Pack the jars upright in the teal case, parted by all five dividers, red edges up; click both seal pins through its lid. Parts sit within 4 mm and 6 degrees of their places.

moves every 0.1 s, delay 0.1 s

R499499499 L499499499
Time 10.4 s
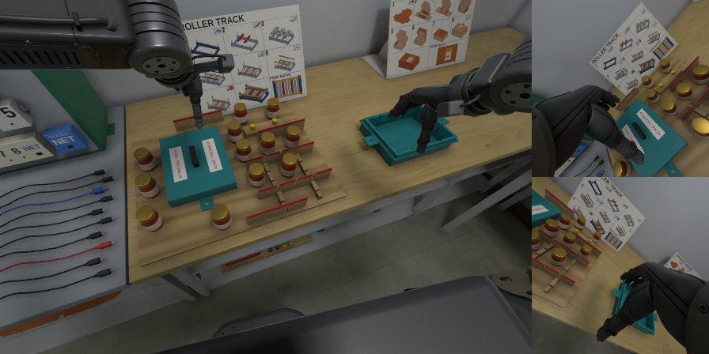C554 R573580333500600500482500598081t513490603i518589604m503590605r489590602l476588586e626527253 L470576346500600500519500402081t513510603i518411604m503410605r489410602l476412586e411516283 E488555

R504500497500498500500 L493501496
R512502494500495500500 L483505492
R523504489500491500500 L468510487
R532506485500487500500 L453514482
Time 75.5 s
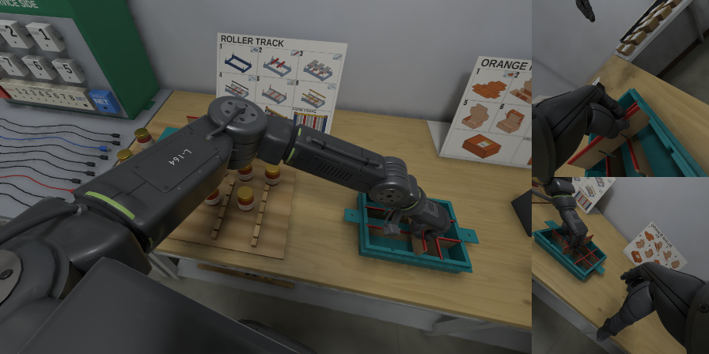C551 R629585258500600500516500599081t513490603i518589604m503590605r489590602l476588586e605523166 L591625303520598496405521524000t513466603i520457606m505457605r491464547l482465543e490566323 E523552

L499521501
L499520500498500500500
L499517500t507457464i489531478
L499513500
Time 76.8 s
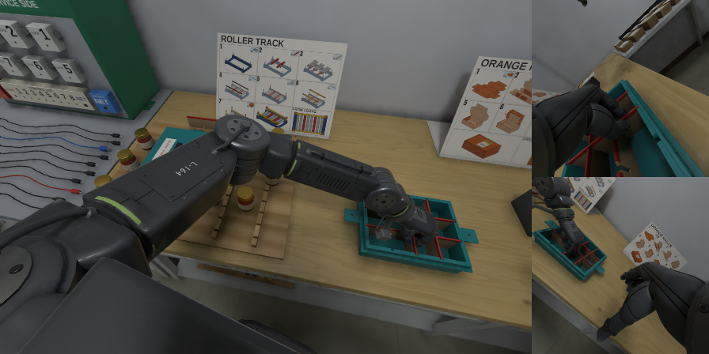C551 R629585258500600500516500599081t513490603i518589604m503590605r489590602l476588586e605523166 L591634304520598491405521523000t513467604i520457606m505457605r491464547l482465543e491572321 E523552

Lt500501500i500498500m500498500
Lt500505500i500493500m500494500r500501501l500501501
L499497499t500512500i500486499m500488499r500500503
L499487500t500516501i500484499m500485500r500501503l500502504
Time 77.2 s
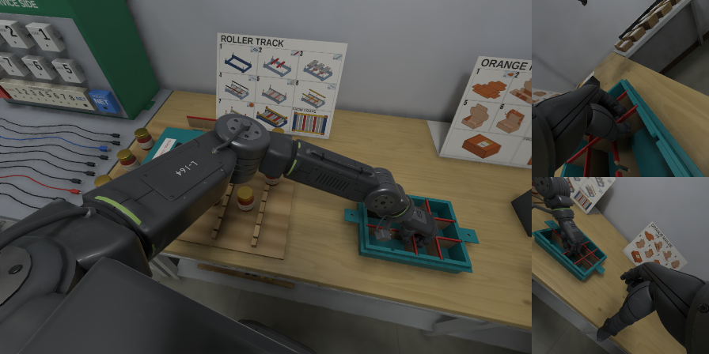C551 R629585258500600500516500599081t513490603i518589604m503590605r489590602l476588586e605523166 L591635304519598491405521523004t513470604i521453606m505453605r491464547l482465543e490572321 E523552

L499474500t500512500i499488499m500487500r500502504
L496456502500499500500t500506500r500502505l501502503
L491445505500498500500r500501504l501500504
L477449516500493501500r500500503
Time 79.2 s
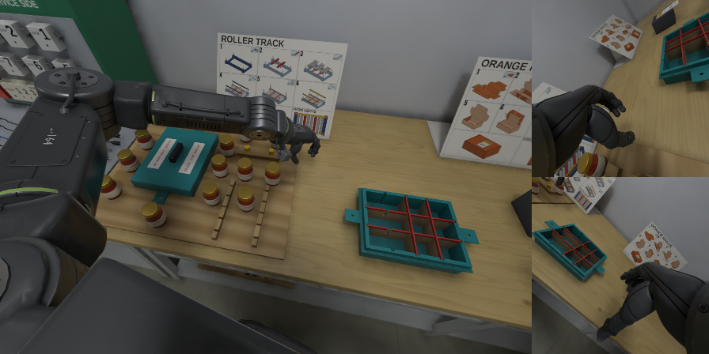C551 R629585258500600500516500599081t513490603i518589604m503590605r489590602l476588586e605523165 L527615358514599506414515450035t513484604i520438605m505437605r492466555l482467550e430555329 E523552

L437499549499479502500
L437500550499479502500
L437500549499479502500
L437500550499479502500e484497491
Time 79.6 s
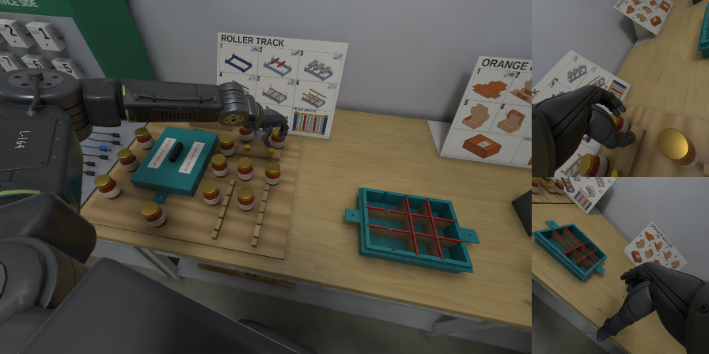C551 R629585258500600500516500599081t513490603i518589604m503590605r489590602l476588586e605523165 L508614373511599507427512433035t513484604i520438605m505437605r492466555l482467550e421554325 E523552

L437499549499479502500e488496493
L437499550500479502500e493496496
L437499550500479502500
L438499550499479502500
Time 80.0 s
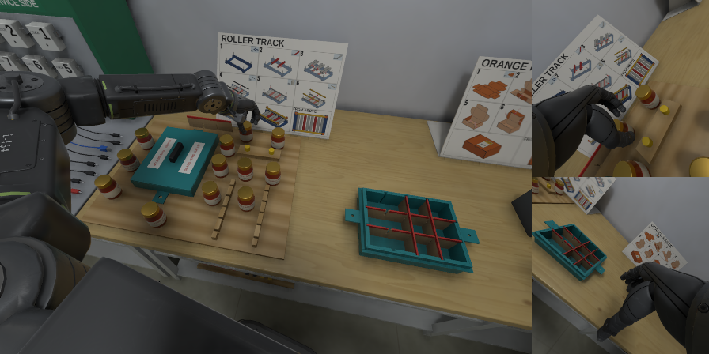C551 R629585258500600500516500599081t513490603i518589604m503590605r489590602l476588586e605523165 L490615389507599507443510418035t513484604i520438605m505437605r492466555l482467550e416553322 E523552

L437499550499479502500
L438500550499479502500
L439503548499480501500
L449514541500483501500
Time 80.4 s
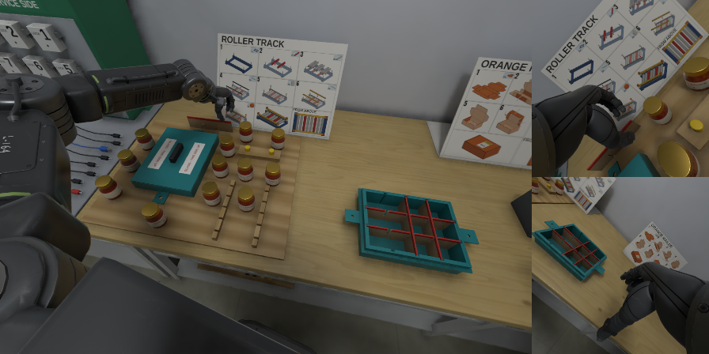C551 R629585258500600500516500599081t513490603i518589604m503590605r489590602l476588586e606523166 L471615405504600507462508408035t513484604i520438605m505437605r492466555l482467550e417554322 E523552

L460526531500486501500
L475531519
L487529510
L495520504
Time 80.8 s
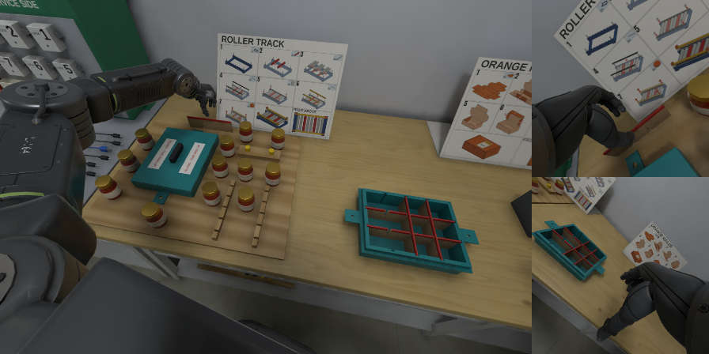C551 R629585258500600500516500599081t513490603i518589604m503590605r489590602l476588586e606523165 L457621416502600506477506403035t513484604i520438605m505437605r492466555l482467550e422558325 E523552

hold
hold
hold
hold
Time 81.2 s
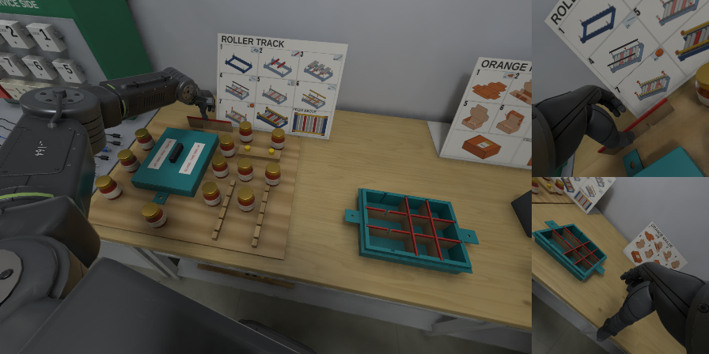C551 R629585257500600500516500599081t513490603i518589604m503590605r489590602l476588586e605523165 L456626417502600507479507403035t513484604i520438605m505437605r492466555l482467550e424561325 E523552

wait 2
L500499498
L501499498e501496501
L501499498
hold
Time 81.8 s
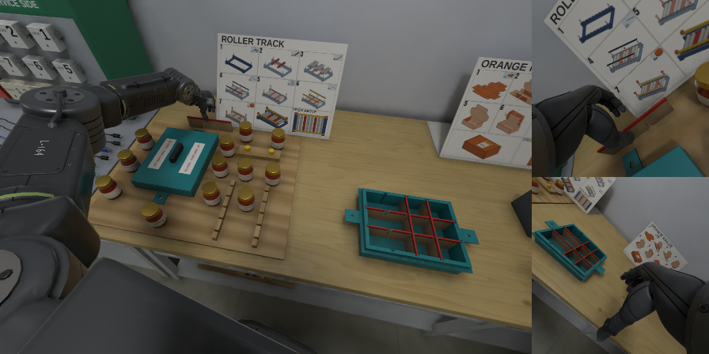C551 R629585258500600500516500599081t513490603i518589604m503590605r489590602l476588586e606523165 L456626417501600507479507403035t513484604i520438605m505437605r492466555l482467550e424560325 E523552

hold
hold
hold
L500504499t500498500i500502500m500503500
L500509499t500496500i500504500m500505500
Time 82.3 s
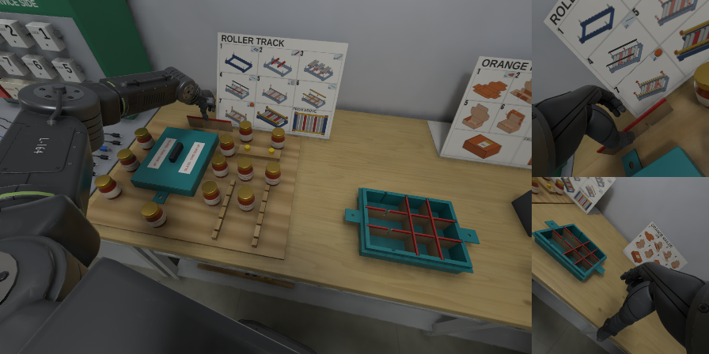C551 R629585258500600500516500599081t513490603i518589604m503590605r489590602l476588586e605523165 L456626417501600507479507403034t513484604i520438605m505437605r492466555l482467550e424559326 E523552

L500515499
L500517499t500496500i500504500m500505500
L500516499t500497500i500503500m500505500
L500512499i500503500m500505500
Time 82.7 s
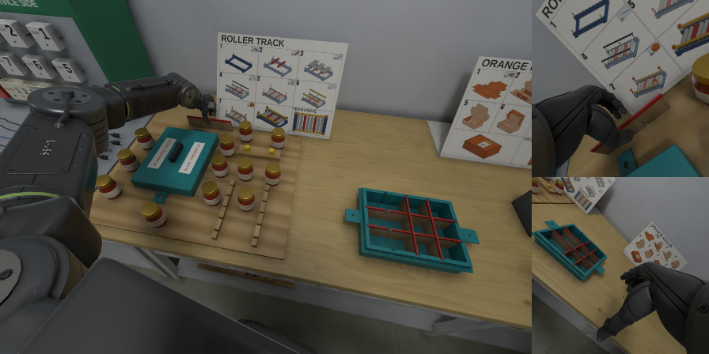C551 R629585258500600500516500599081t513490603i518589604m503590605r489590602l476588586e605523165 L457630417501600507479507403025t513480604i520442605m505443605r492466555l482467550e425561326 E523552

Lt499497500i500503500m500505500
Lt499497500i500503500m500505500
L499501499t500497500i500503500m500505500
Lt500497500i500503500m500505500
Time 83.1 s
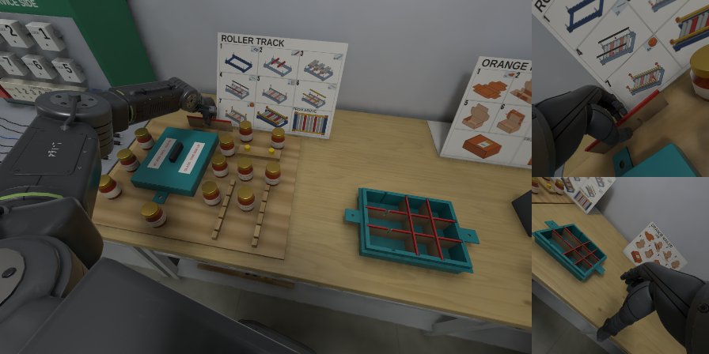C551 R629585257500600500516500599081t513490603i518589604m503590605r489590602l476588586e605523165 L457633417501600507479507403017t512477604i520446605m505449605r492466555l482467550e427563326 E523552

Lt500497500i500503500m500505500
Lt500496500i500503500m500505500
L500499499i500504500m500505500
Lt500496501m500504500
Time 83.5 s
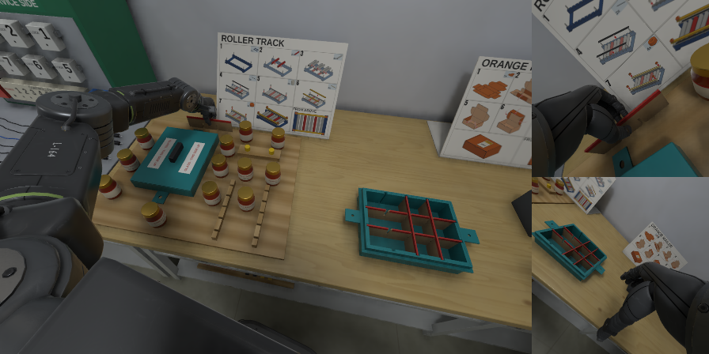C551 R629585257500600500516500599081t513490603i518589604m503590605r489590602l476588586e605523165 L456633417501600507479507403009t513473604i520449605m505455605r492466555l482467550e427563326 E523552

Lt500496501i500504501
L500497499t500496500i500504500
L500488499t500499500i500505500
L499476499t500496499m500502499
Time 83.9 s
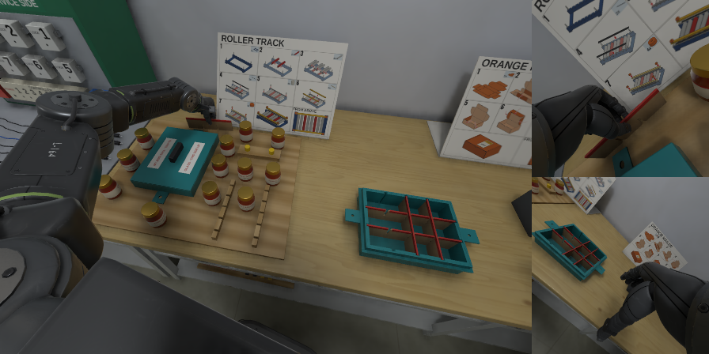C551 R629585258500600500516500599081t513490603i518589604m503590605r489590602l476588586e605523165 L457632417501600507479507403002t513470605i520454606m505457606r492466555l482467550e427563326 E523552

L499461499t502476489i498510495m499511493r500500499l500500499
L499451498t506458473i495519489m498520486r500500497l500500498
L500451498t510452458i494525483m497526479l501500498
L500458498m497526479l501499498
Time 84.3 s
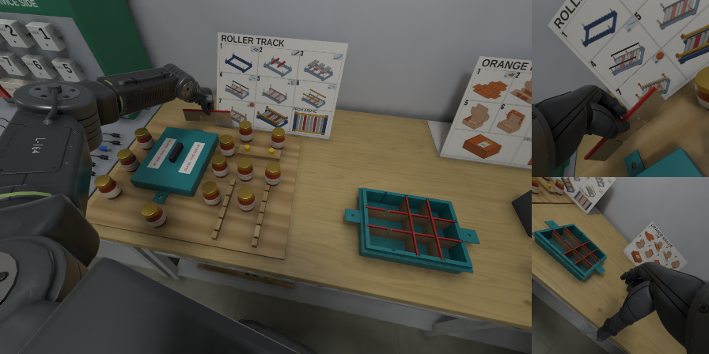C551 R629585257500600500516500599081t513490603i518589604m503590605r489590602l476588586e605523165 L456622417501600507479507403000t513467604i520456605m505458605r492466553l482467549e423559325 E523552

L500472499t509454460r500500498l501499498e496487499
Li494525483r500500498e499491500
Lt508455461i494526483r500500498l500500498
L500497499
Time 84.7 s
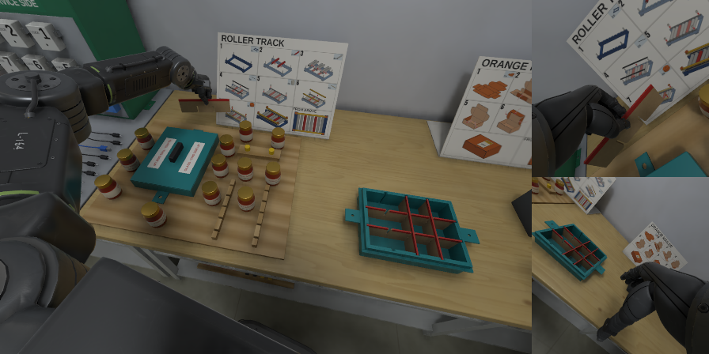C551 R629585258500600500516500599081t513490603i518589604m503590605r489590602l476588586e605523165 L456613417501600507479507403000t515466603i519456605m505459605r492466551l482466546e421554325 E523552

Lt507455461r500500498l500500498
hold
L501499498
L509499492500503500500r500499498l500499499
L519499483500508500500
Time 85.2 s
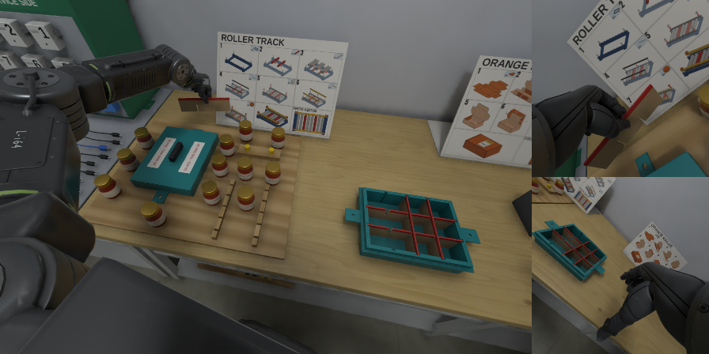C551 R629584257500600500516500599081t513490603i518589604m503590605r489590602l476588586e605523165 L457612417501600507479507403000t515466603i519456605m505459605r492466549l482466544e421553325 E523552

L533499472501514500500
L545499463501519500500
L554499456501522500500
L559499452501524500500e495496498
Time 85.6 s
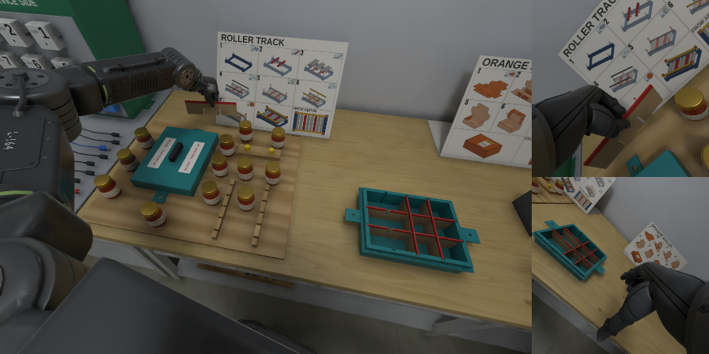C551 R629584257500600500516500599081t513490603i518589604m503590605r489590602l476588586e605523165 L464612411502600507468507405000t515466603i519456605m505459605r492465548l482465543e418552323 E523552

L561499450501525500500
L562499449501526500500
L562499448501527500500
L563499448501527500500
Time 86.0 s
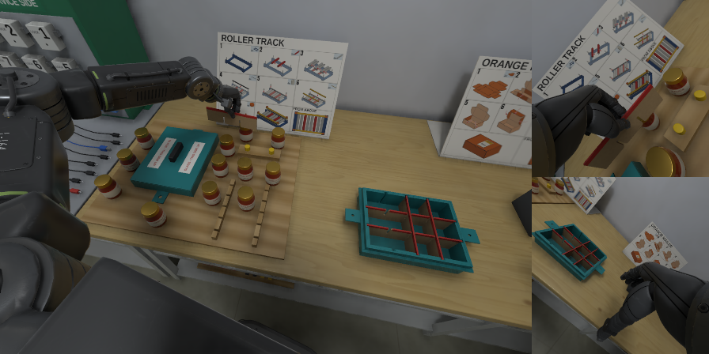C551 R629584258500600500516500599081t513490603i518589604m503590605r489590602l476588586e605523165 L482612397503600508446509417000t515466603i519456605m505459605r492465548l482465543e416552322 E523552

L563500448501527500500e514500508
L563500449501526500500t506455462r500499499l500499499e518499510
L562500449500526499500e522497512
L562500449500526499500
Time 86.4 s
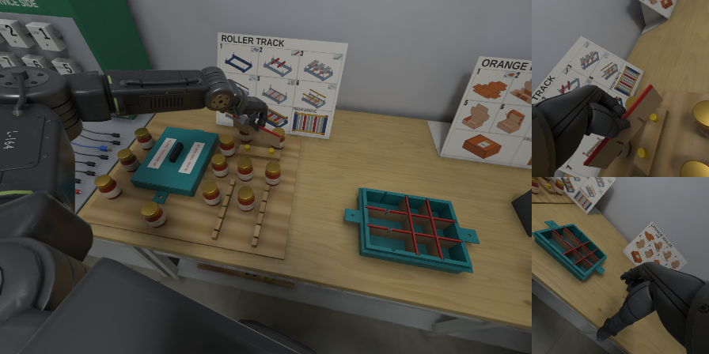C551 R629585258500600500516500599081t513490603i518589604m503590605r489590602l476588586e605523165 L501613381505600509425509435000t515466603i519456605m505459605r492465547l482465543e420552324 E523552

L562499449501526499500
L562499449501526499500
L562499449501526499500
L562499449501526499500e540502513
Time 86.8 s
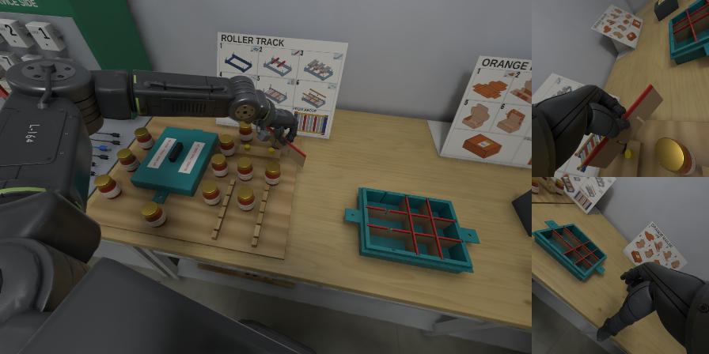C551 R629585258500600500516500599081t513490603i518589604m503590605r489590602l476588586e605523165 L520612366507599508410510458000t514466603i519456605m505459605r492465547l482464543e428552328 E523552

L562499449501526499500e546500513
L561499449501526499500
L561500449501526499500
L561499450501526499500
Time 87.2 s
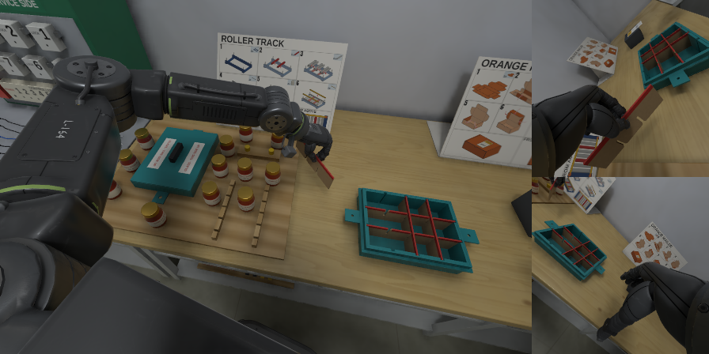C551 R629585258500600500516500599081t513490603i518589604m503590605r489590602l476588586e605523165 L539613350510599506402511484000t514466603i519456605m505459605r492465547l482464543e441552332 E523552

L561499449501526498500
L561499450500526498500e558511500
L561499450500526498500t505455462r499499500e560513496
L560499450500526498500e562515492
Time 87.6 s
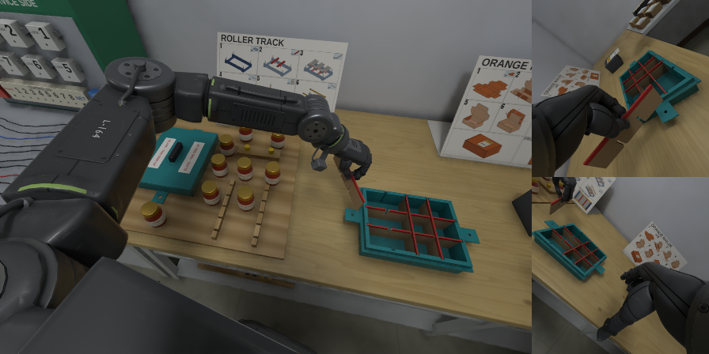C551 R629585258500600500516500599081t513490603i518589604m503590605r489590602l476588586e605523165 L558612335512599504401512511000t514466603i519456605m505459605r492465547l482464543e457554333 E523552

L556502454501524498500e559518488
L549506459501521498500e553519486
L534511471501514499500
L520515482500509499500
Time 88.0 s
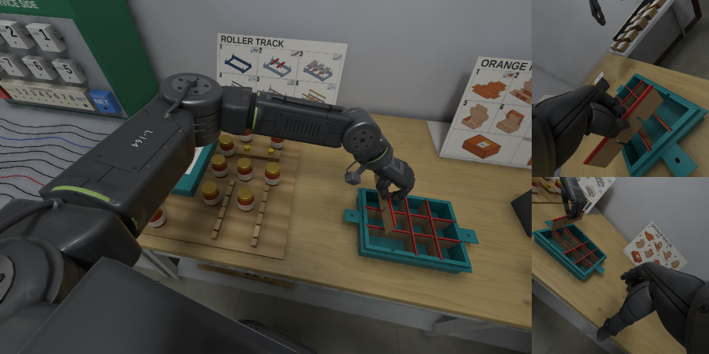C551 R629585258500600500516500599081t513490603i518589604m503590605r489590602l476588586e605523166 L575614321514599501408512536000t514466603i519456605m505459605r491464547l481464543e475560330 E523552

L509513491
hold
L500503498
hold
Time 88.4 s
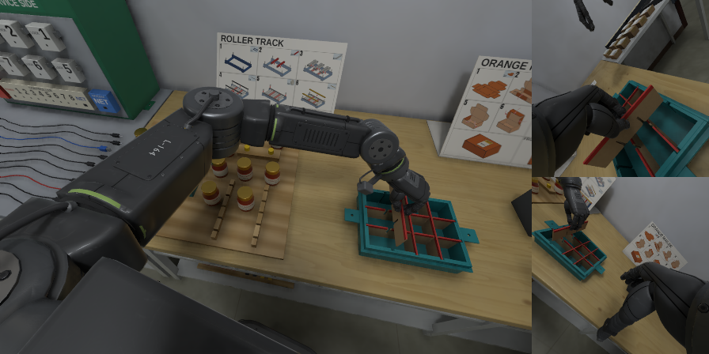C551 R629585258500600500516500599081t513490603i518589604m503590605r489590602l476588586e605523165 L581617316514599500411513543000t514466603i519456605m505459605r491464547l481464543e481563327 E523552

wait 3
L498499500
L497499500
Lt505456463
L498499500
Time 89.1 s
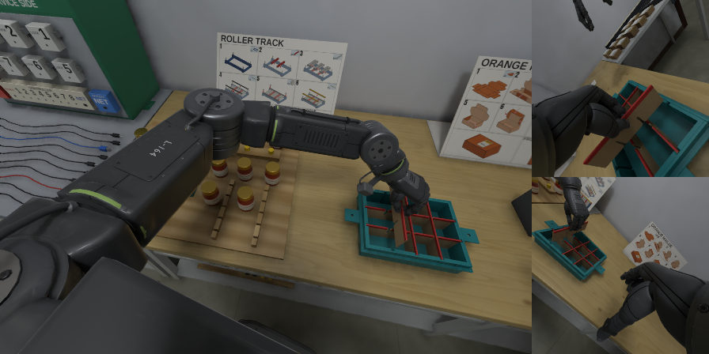C551 R629585258500600500516500599081t513490603i518589604m503590605r489590602l476588586e605523165 L581618316515599500411513543000t514466603i519456605m505459605r491464547l481464543e481564327 E523552

hold
hold
L497503499
L496507499499500500500
L496510499
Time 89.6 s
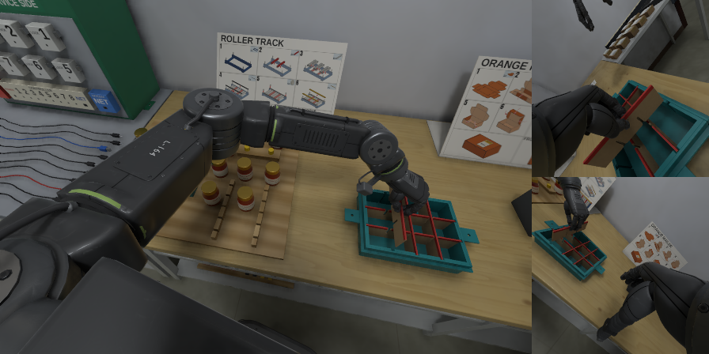C551 R629585258500600500516500599081t513490603i518589604m503590605r489590602l476588586e605523165 L580618316515599500411513543000t514466603i519456605m505459605r491464547l481464543e481564328 E523552

L497510500
L498509499
L498508497
L498506497
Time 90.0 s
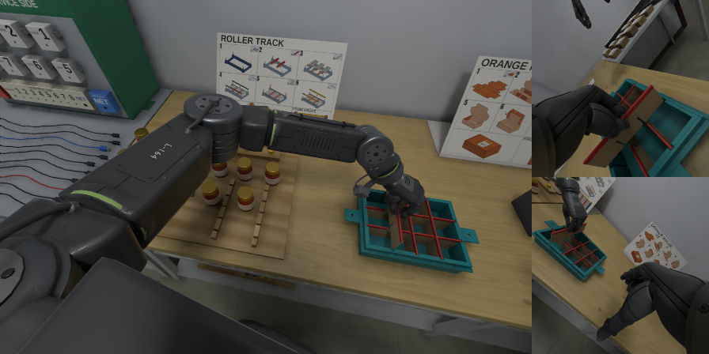C551 R629585258500600500516500599081t513490603i518589604m503590605r489590602l476588586e605523165 L580621316515599499411513543000t514466603i519456605m505459605r491464547l481464543e481566327 E523552

L498506498499500500500
L499508500498500500500
L499512501497500500500
L499517502496500500500
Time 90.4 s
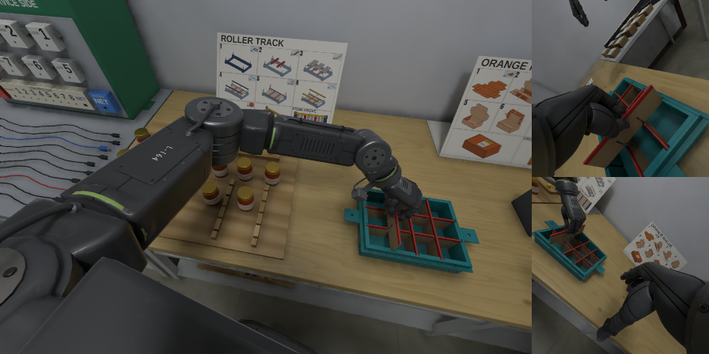C551 R629585258500600500516500599081t513490603i518589604m503590605r489590602l476588586e605523166 L579623316514599498411514543000t514466603i519456605m505459605r491464547l481464543e481568327 E523552

L499521502496500501500
L499522501496500501500t504456464
L499521501
L499517500
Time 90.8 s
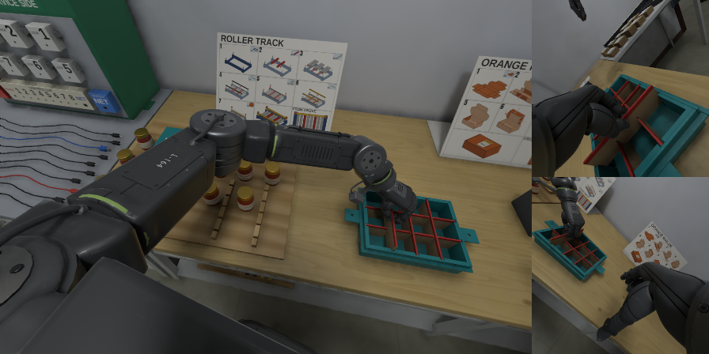C551 R629585258500600500516500599081t513490603i518589604m503590605r489590602l476588586e605523165 L580629316514599494411515543000t513466603i519456605m505459605r491464547l481464543e482573325 E523552

L499513500
L499508499
hold
hold
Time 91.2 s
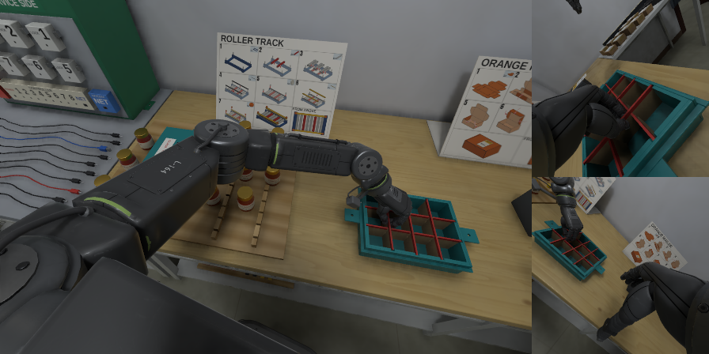C551 R629585258500600500516500599081t513490603i518589604m503590605r489590602l476588586e605523165 L580634316513599493411515542000t513466603i519456605m505459605r491464547l481464543e482576324 E523552

hold
hold
Lt502463476i495520488m497520486
L498499500500499500500t499486494i499507497m499507496
Lt500501500i500499500m500499500
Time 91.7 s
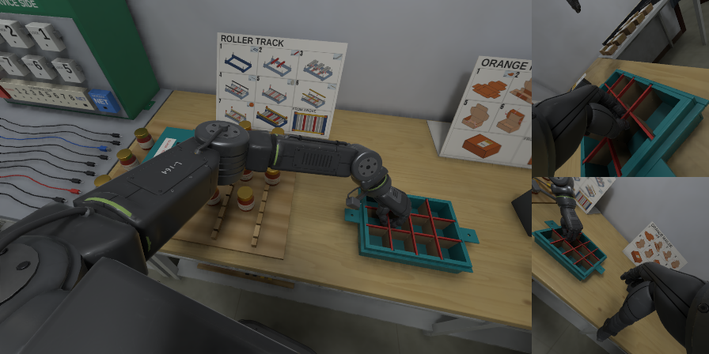C551 R629585258500600500516500599081t513490603i518589604m503590605r489590602l476588586e605523165 L580634316513599493411515542000t513466604i520456605m505459605r491464547l481464543e483576323 E523552

Lt500501500
Lt500501500i499499500m500499500
Lt500502499i499498499m500498499
Lt499505499i500495499m500493499r500501501l500501501
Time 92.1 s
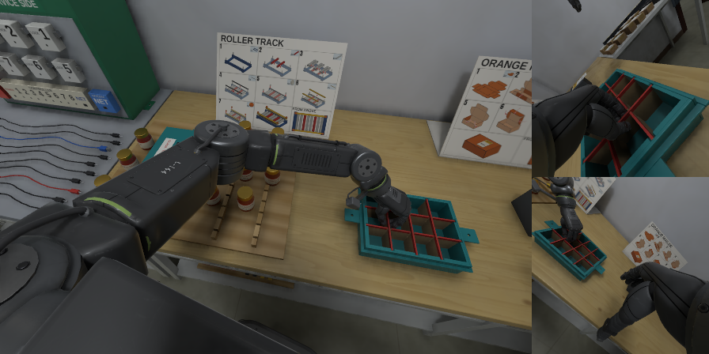C551 R629585258500600500516500599081t513490603i518589604m503590605r489590602l476588586e605523166 L580634316513599493410515541001t514469604i519453605m505456606r491464547l481464543e482576324 E523552

L499497499t499511500i500487500m500485499l501502502
L499488499t499515501i501483501m500481500r500502505l501503504e500490503
L499475499t499517501i500482501m500481501r500501504l500501504e498483506
L497459500t500518501i500482500m500482501r501502504l500501503e494472510
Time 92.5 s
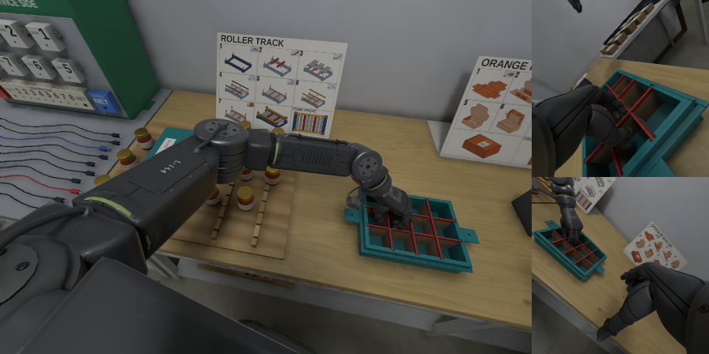C551 R629585258500600500516500599081t513490603i518589604m503590605r489590602l476588586e605523165 L580633316513599493410515541028t513480604i520439605m505440605r491466550l482467545e482576324 E523552

L492448502500498500500t500514500i500488500m500487500r500500504
L477450509501494500500r500500504l501500501
L459460516501490501500l501500501
L444475523500487501500l501500501
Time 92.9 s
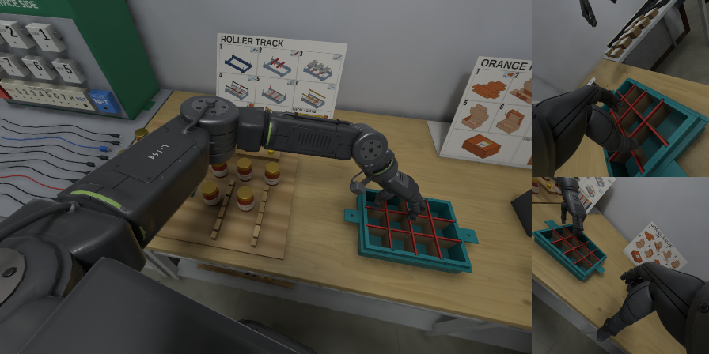C551 R629585258500600500516500599081t513490603i518589604m503590605r489590602l476588586e605523166 L577619318513599494409515539058t513496604i520425605m505425605r492466555l482467548e479567328 E523552

L434487526500485501500l500500501e436477513
L430494528500483501500l500500502
L429498529500483502500
L428499529500483502500
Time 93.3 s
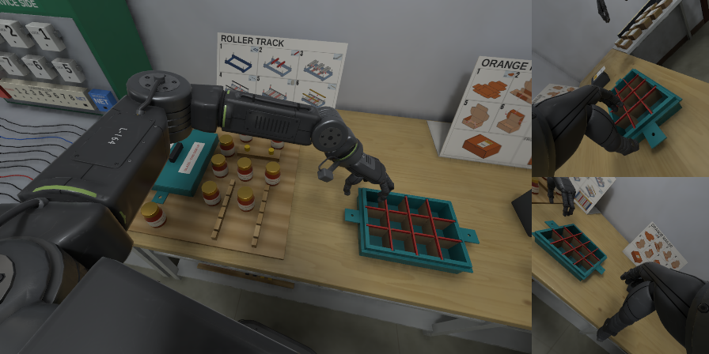C551 R629585258500600500516500599081t513490603i518589604m503590605r489590602l476588586e605523165 L558614326513599497404514524059t513497604i520425605m505425605r491466555l482467549e461559332 E523552

L428500529499483502500
L428500529499482502500e436490488
L428500529500482502500
L428500530500482502500
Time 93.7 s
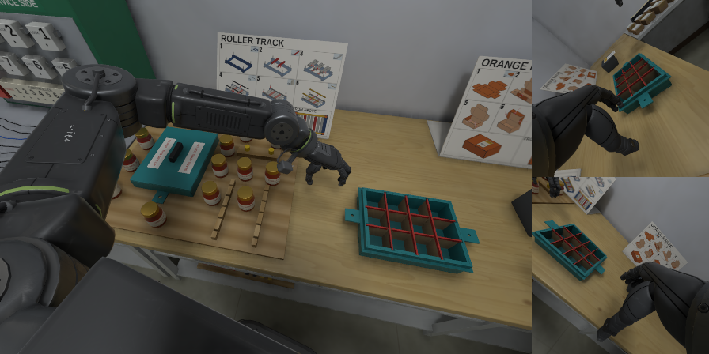C551 R629585258500600500516500599081t513490603i518589604m503590605r489590602l476588586e605523165 L537614336512599499401512506059t513497604i520425605m505425605r491466556l482467550e440556331 E523552

L428500530500483502500
L428501530499483503500
L428501529499483503500e450496472
L429500529500483502500e453495470
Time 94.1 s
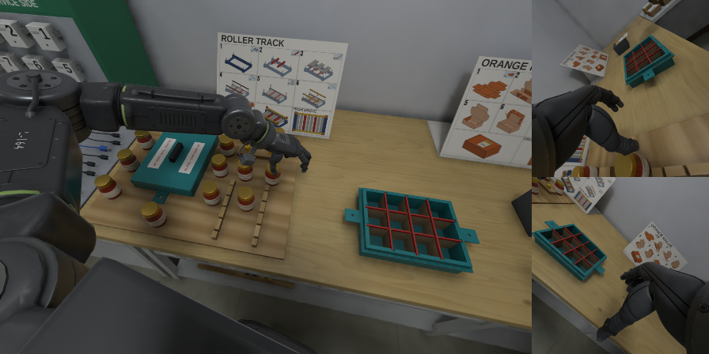C551 R629585258500600500516500599081t513490603i518589604m503590605r489590602l476588586e605523165 L516614345510599501401510487059t513497604i520425605m505425605r491466556l482467550e421554325 E523552

L429500529500482502500
L429500529500482502500
L429499530499482502500
L429499530499483502500
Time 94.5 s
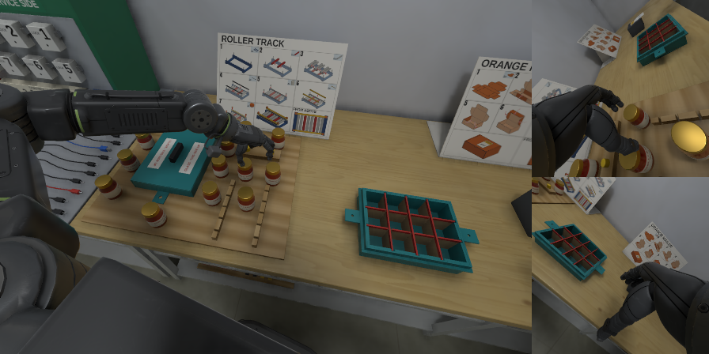C551 R629585258500600500516500599081t513490603i518589604m503590605r489590602l476588586e606523166 L495615355508600502405508469059t513497604i520425605m505425605r491466556l482467550e407553316 E523552

L429500530499483502500
L429500529500483502500
L429500529500482502500
L430499529499482502500
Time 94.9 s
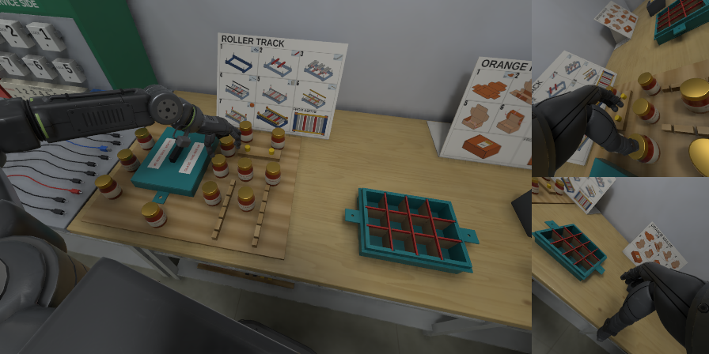C551 R629585258500600500516500599081t513490603i518589604m503590605r489590602l476588586e606523166 L473615365506600502412507453059t513497604i520425605m505425605r491466556l482467550e398553307 E523552

L430500529499482502500
L430499530499483502500
L429500530499483502500
L429499530499483502500
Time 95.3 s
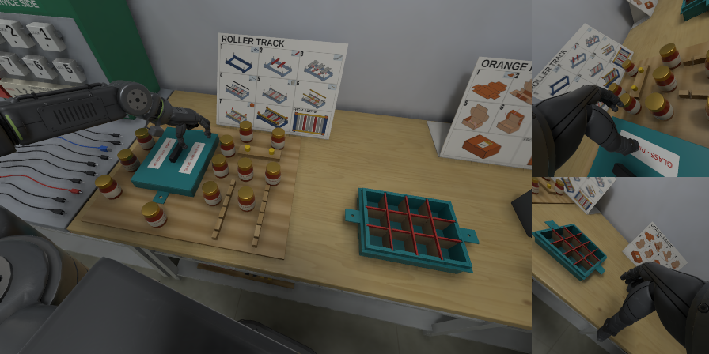C551 R629585258500600500516500599081t513490603i518589604m503590605r489590602l476588586e606523166 L452615374504600502422504437059t513497604i520425605m505425605r491466556l482467550e393553301 E523552

L429499530499482502500
L430499529499482502500
L430500529499482502500
L430500529499482502500
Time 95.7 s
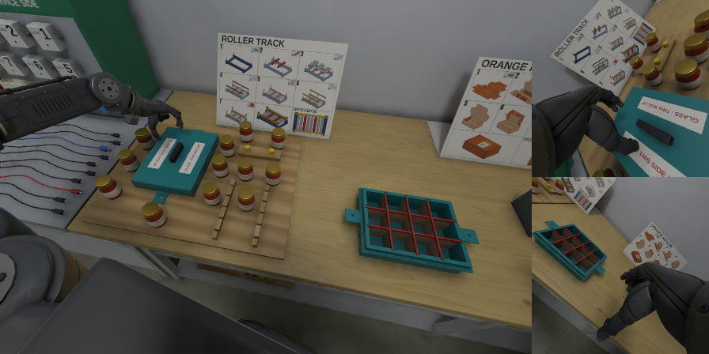C551 R629585258500600500516500599081t513490603i518589604m503590605r489590602l476588586e606523166 L431615384502600501435502424059t513497604i520425605m505425605r491466556l482467550e392553299 E523552

L431501529499483502500e509500514
L438506526500485501500e511502517
L448512522500487501500e514503519
L465517515500491501500
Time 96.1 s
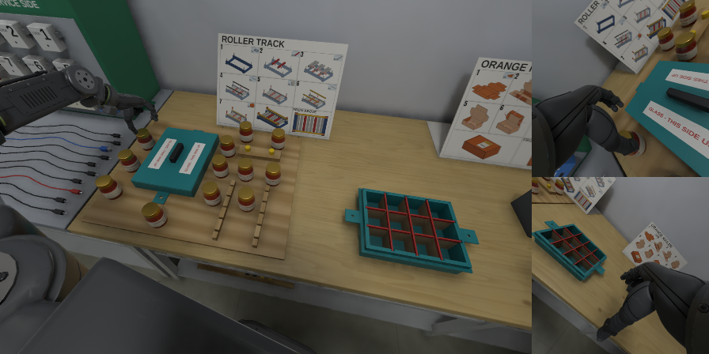C551 R629585258500600500516500599081t513490603i518589604m503590605r489590602l476588586e606523166 L411616393501600500449501414059t513497604i520425605m505425605r491466556l482467550e394554302 E523552

L479518509
L491514504
L496509501
hold
